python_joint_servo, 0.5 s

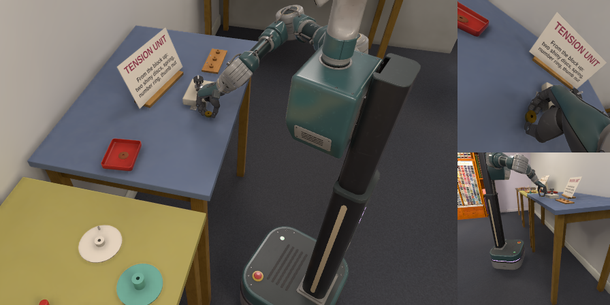R joints 76 38 -97 126 35 -83 91, 458 -22 896, -1 0 -100, 100 5 -1, 23, tips 15 28 124, 23 65 126, 6 66 125, -10 40 66, -21 39 59. Torso joints 701. Base. Camera -176 835 1798, 37 -59 -72, -84 -55 1
arm.servo_j([1.332, 0.662, -1.694, 2.197, 0.611, -1.451, 1.583])
arm.gripper.move(0.023)
arm.move_thumb(0.015, 0.028, 0.124)
arm.move_index(0.023, 0.065, 0.126)
arm.move_middle(0.006, 0.066, 0.125)
arm.move_ring(-0.010, 0.040, 0.066)
arm.move_little(-0.021, 0.039, 0.059)
torso.move(0.701)
base.move(0.000, 0.000, 0.000)

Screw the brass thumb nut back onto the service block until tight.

arm.servo_j([1.357, 0.670, -1.669, 2.216, 0.652, -1.464, 1.564])
arm.gripper.move(0.004)
arm.move_thumb(0.016, 0.036, 0.122)
arm.move_index(0.023, 0.060, 0.125)
arm.move_middle(0.006, 0.060, 0.124)
arm.move_ring(-0.009, 0.040, 0.061)
arm.move_little(-0.020, 0.039, 0.054)
